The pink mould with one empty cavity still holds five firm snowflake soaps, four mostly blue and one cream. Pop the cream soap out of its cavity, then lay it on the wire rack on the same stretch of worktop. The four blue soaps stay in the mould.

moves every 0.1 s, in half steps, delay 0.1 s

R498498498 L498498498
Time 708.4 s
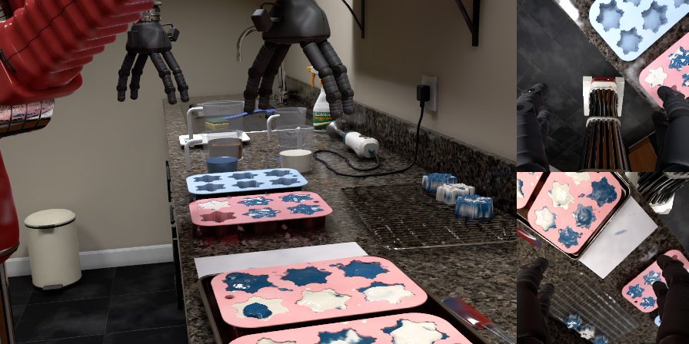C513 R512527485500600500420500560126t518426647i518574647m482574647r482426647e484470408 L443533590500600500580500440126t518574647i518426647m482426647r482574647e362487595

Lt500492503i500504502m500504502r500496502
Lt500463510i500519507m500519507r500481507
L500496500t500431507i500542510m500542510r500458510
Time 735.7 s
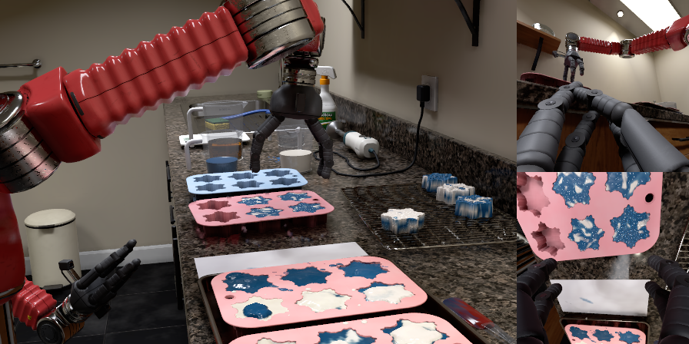C513 R508562539485598490598516508110t518437647i518563647m482563647r482437647e502497464 L431604539566432468456500410000t518474636i518466657m482491656r482509656e326600577

R395504535504492508500 Lt500494495i500517498
R393508537504494508500 Li500514498
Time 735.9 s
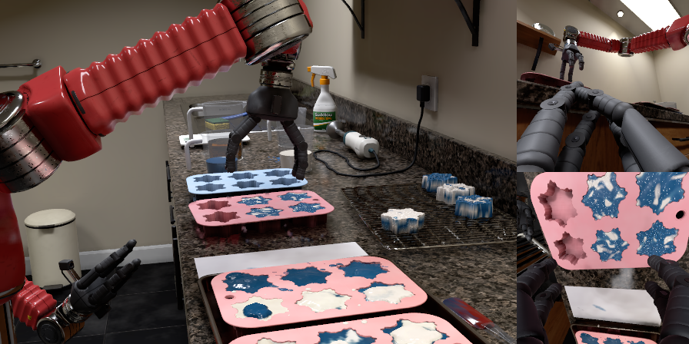C513 R494563543482598491597519512110t518437647i518563647m482563647r482437647e500495468 L431604539566432468456500410000t518474637i518468656m482491656r482509656e326600577

R395512537506494510500e491500534 Lt500492494
R397514535506494510500e491502536 Li500513499
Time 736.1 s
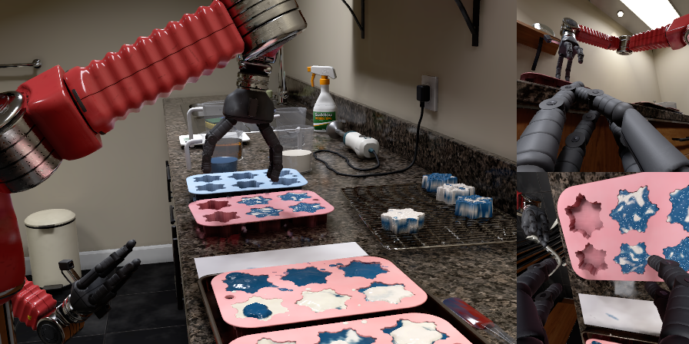C513 R483565548480598492597521515110t518437647i518563647m482563647r482437647e499494471 L431605539566432468456500410000t518474637i518467656m482491656r482509656e326600577

R401516533504494508500e491506540 Lt500494494
R409516531504494506500 Li500514500
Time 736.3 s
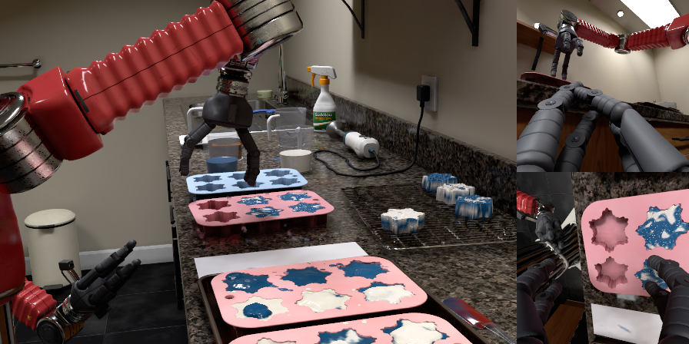C513 R472566551477597493596524517110t518437647i518563647m482563647r482437647e498494476 L431604539566432468456500410000t518473637i518466656m482491656r482509656e326600577

R423518526504494506500 Lt500495495
R445514518504494506500e499520524 Li500518498
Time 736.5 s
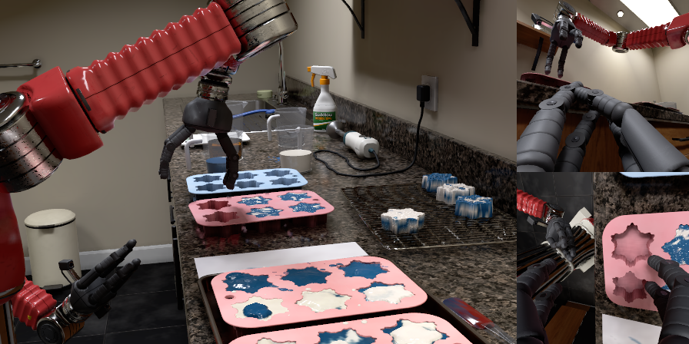C513 R464569554475597493595526519110t518437647i518563647m482563647r482437647e496495480 L431604539566432468456500410000t518474637i518467657m482491656r482509656e326600577

R462512511e508532516 Li500516498
R482506505 Lt500493494i500514498
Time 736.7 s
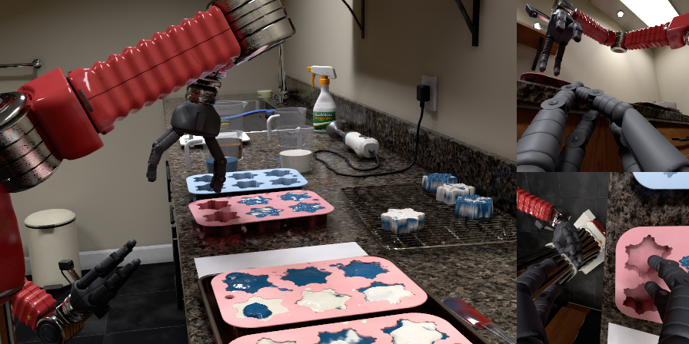C513 R460570556474596493594527521110t518437647i518563647m482563647r482437647e496496481 L431605539566432468456500410000t518475637i518468657m482491656r482509656e326600577

R494498502502500502500 Li500513499
Li500517498
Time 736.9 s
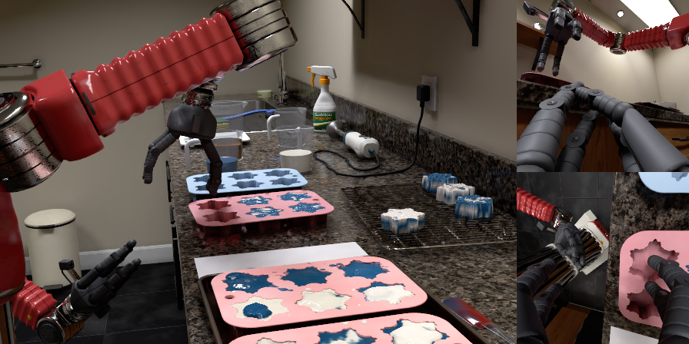C513 R459571556474596494594527521110t518437647i518563647m482563647r482437647e497499482 L431604539566432468456500410000t518474637i518468656m482491656r482509656e326600577

Lt500494494
R500502498 Li500514500
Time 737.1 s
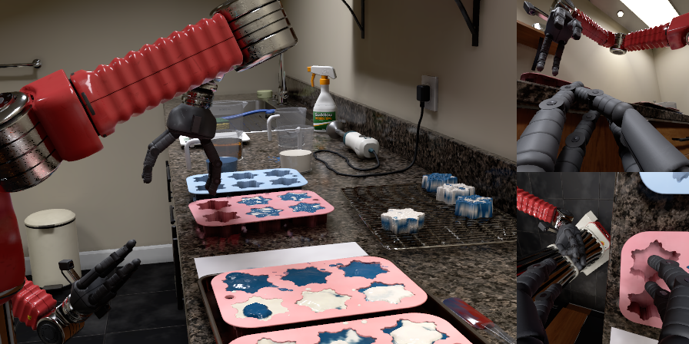C513 R459571556473596494594528521110t518437647i518563647m482563647r482437647e497499482 L431604539566432468456500410000t518474637i518468656m482491656r482509656e326600577

R498514498
R498526498
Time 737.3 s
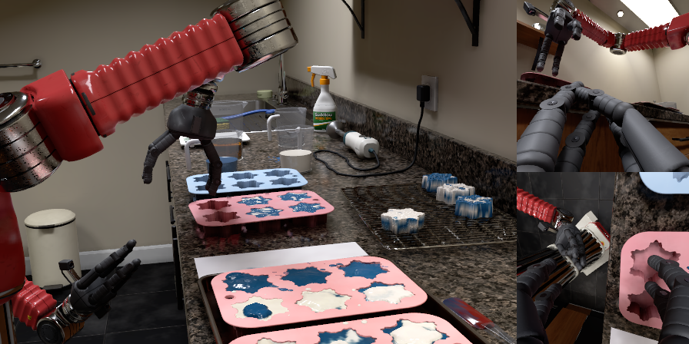C513 R459571556473596494594528521110t518437647i518563647m482563647r482437647e497499482 L431604539566432468456500410000t518475637i518467657m482491656r482509656e326600577

R498534498e506522506 Lt500492493i500515499
R500538500e506526508 Li500514499
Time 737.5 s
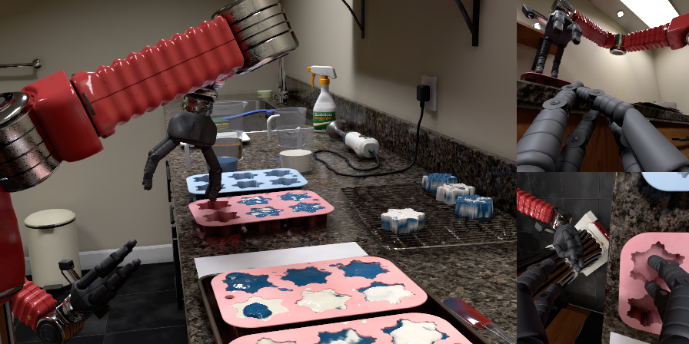C513 R458575556473596494594528521110t518437647i518563647m482563647r482437647e498500483 L431604539566432468456500410000t518475637i518467657m482491656r482509656e326600577

R500538498e506526506 Lt500493494
R500532498e504520506 Li500514498
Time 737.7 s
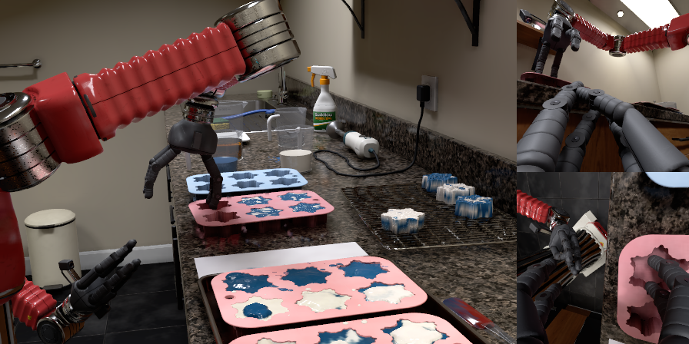C513 R459580556473596494594528521110t518437647i518563647m482563647r482437647e498504484 L431605539566432468456500410000t518475637i518467657m482491656r482509656e326600577

R498524498e504516504 Lt500492493
R498516500 Lt500491493i500515498
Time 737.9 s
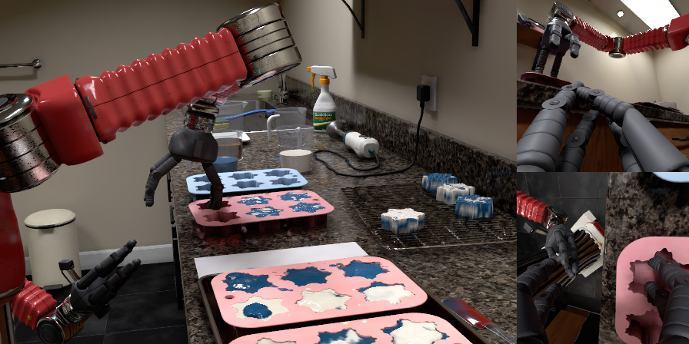C513 R459583556473596494594528521110t518437647i518562647m482563647r482437647e499505484 L431604539566432468456500410000t518475637i518468657m482491656r482509656e326600577

R498512500 Li500516497
Lt500492494i500514498
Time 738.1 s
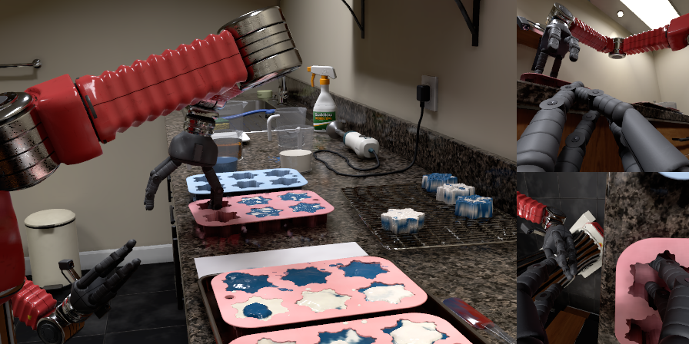C513 R458584556474596494594527521110t518437647i518562647m482563647r482437647e499506484 L431604539566432468456500410000t518474637i518468656m482491656r482509656e326600577

R500496498i500501499 Lt500494495i500517497
R500482498 Lt500494495i500514499
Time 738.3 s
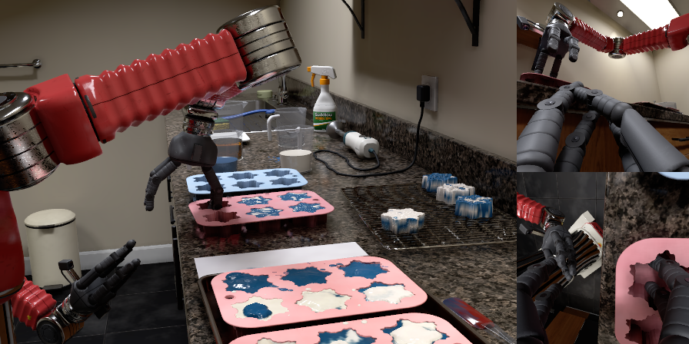C513 R458584556474596494594526521110t518437647i518562647m482563647r482437647e499506484 L431604539566432468456500410000t518473637i518467656m482491656r482509656e326600577

R500460500 Lt500494494
R498438500 Li500514500
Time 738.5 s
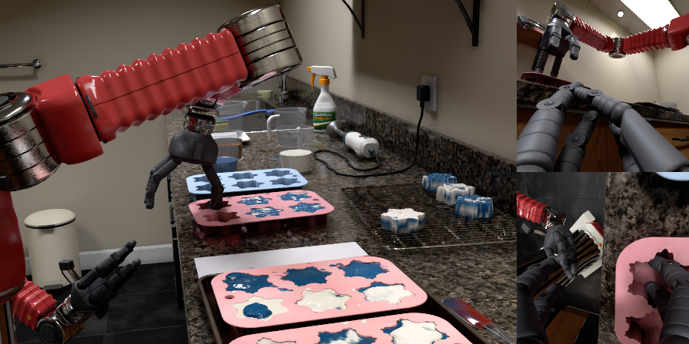C513 R459581556473596494594527521110t518437647i518563646m482563647r482437647e499504484 L431605539566432468456500410000t518473637i518467656m482491656r482509656e326600577

R498420498i500500501e494472490
R498410498e492468488
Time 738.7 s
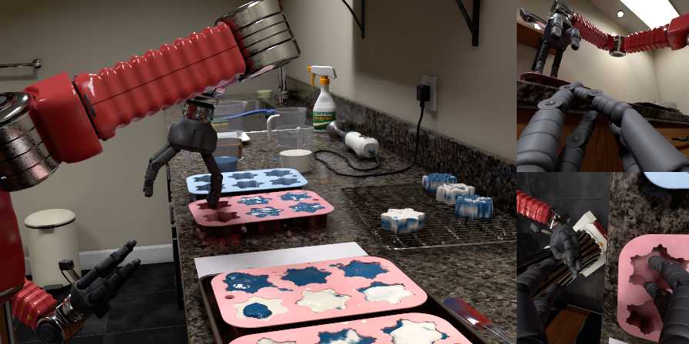C513 R458575556473596494594527521111t518437647i518563646m482563647r482437647e498503483 L431604539566432468456500410000t518474637i518467656m482491656r482509656e326600577

R498414498e490468492 Li500515499
R498426500e490472496 Lt500494494
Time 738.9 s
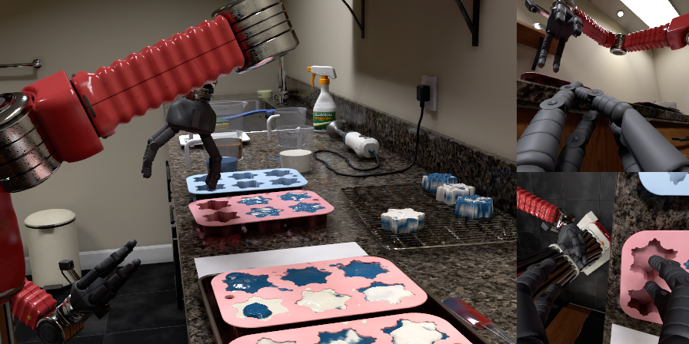C513 R458566556473596494594528521111t518437647i518563647m482563647r482437647e498499482 L431605539566432468456500410000t518474637i518467657m482491656r482509656e326600577

R500444498e492480498 Li500517498
R500462498e496488496 Lt500493494i500515498
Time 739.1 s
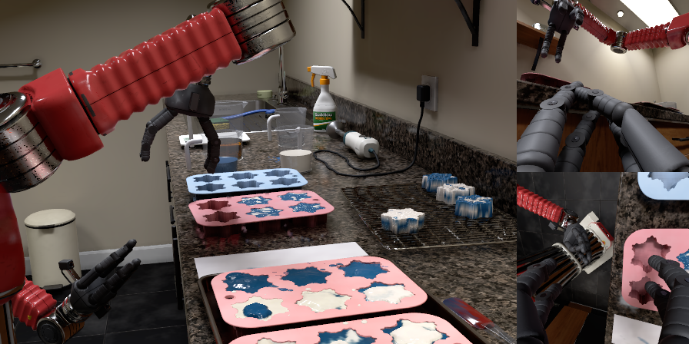C513 R458559556473596494594528521111t518437647i518563647m482563647r482437647e497496481 L431604539566432468456500410000t518474637i518467657m482491656r482509656e326600577

R500480498 Lt500494495i500514498
R498492500 Lt500493495
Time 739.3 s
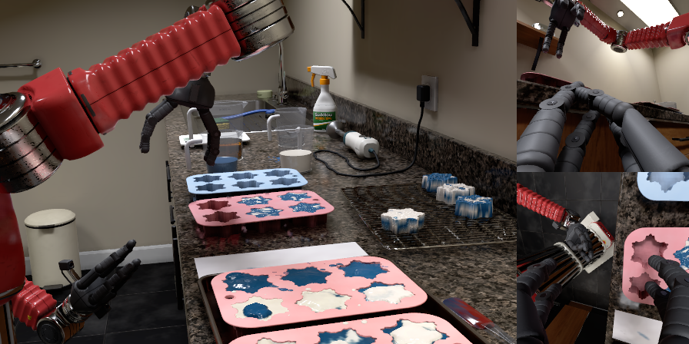C513 R459555556473596494594528521111t518437647i518563647m482563647r482437647e496495480 L431604539566432468456500410000t518474637i518468656m482491656r482509656e326600577

Lt500493494i500513499
hold
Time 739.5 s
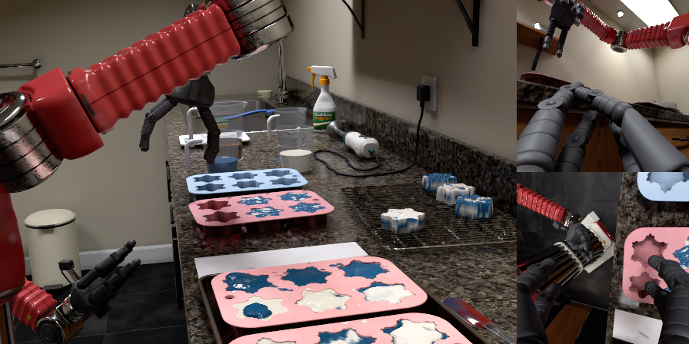C513 R458555556473596494594528521111t518437647i518563647m482563647r482437647e496495480 L431604539566432468456500410000t518474637i518468656m482491656r482509656e326600577

Lt500495495i500514500
Lt500495495i500514500
Li500515499
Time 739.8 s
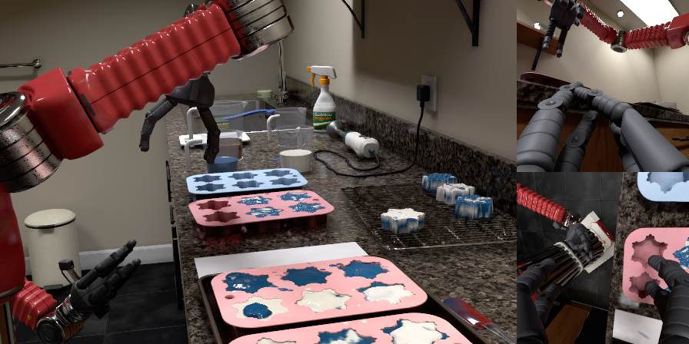C513 R458555556473596494594528521111t518437647i518563647m482563647r482437647e496495481 L431604539566432468456500410000t518474637i518467657m482491656r482509656e326600577

Li500514499
Lt500492493i500515498
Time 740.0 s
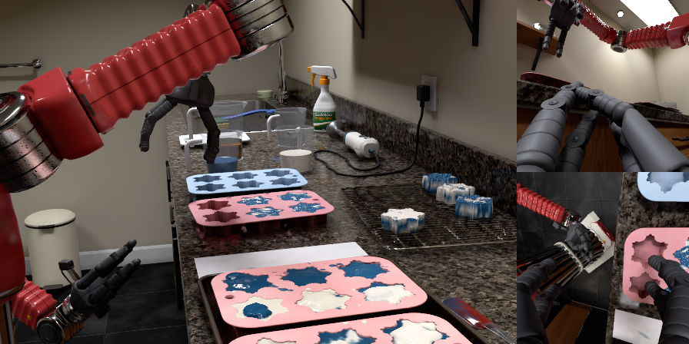C513 R458555556473596494594528521111t518437647i518563647m482563647r482437647e496495481 L431604539566432468456500410000t518475637i518468657m482491656r482509656e326600577

Lt500492494i500514498
Li500516498
